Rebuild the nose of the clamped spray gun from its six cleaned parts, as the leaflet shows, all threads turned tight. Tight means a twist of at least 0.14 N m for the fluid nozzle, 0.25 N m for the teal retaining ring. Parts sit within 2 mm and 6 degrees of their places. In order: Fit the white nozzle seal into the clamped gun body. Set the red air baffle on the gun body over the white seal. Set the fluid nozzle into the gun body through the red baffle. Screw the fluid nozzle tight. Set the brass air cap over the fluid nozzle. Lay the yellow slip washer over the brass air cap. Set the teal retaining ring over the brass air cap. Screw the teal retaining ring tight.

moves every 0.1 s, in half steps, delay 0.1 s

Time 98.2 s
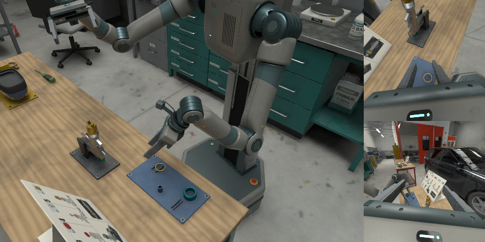C541 R411609486537519409408515465128e429659584 L473701434443582510517500598052e570702452

L532572497
L516554498500494500500
L507534499
hold
hold
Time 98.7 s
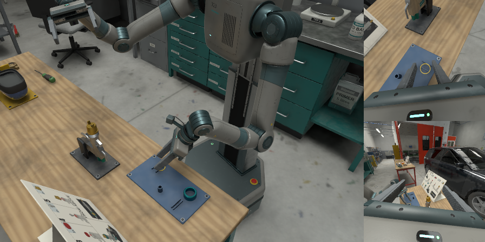C541 R411609486537519409408515465128e429659584 L479715433443582506510500599052e581706461

hold
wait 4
L501500503
hold
hold
L502498501
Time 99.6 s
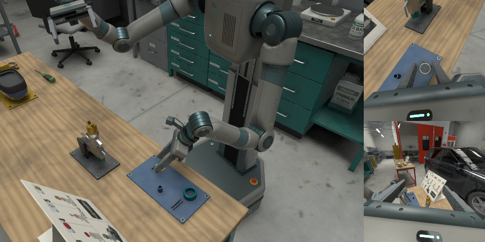C541 R411609486537519409408515465128e429659584 L479716433443582506510500599052e582706461

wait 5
L502506501e504500495
L502514501
L502520501
L503518499
hold
